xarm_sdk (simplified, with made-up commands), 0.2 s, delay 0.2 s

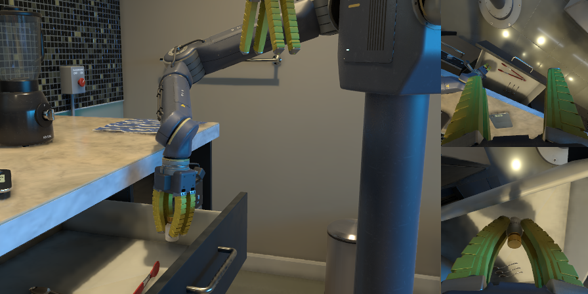R 552 -95 59, 9 5 -99, -47 88 0, 18. L 425 137 473, 0 0 -100, 0 100 0, 110. Camera 821 929 474, -35 -92 -19, -93 36 0
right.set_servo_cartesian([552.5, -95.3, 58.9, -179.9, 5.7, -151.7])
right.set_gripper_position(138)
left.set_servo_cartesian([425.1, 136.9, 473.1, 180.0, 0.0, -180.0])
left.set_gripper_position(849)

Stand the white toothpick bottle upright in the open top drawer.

right.set_servo_cartesian([552.3, -95.6, 25.5, -179.9, 6.0, -151.8])
right.set_gripper_position(92)
left.set_servo_cartesian([425.1, 136.8, 473.1, 180.0, 0.0, -180.0])
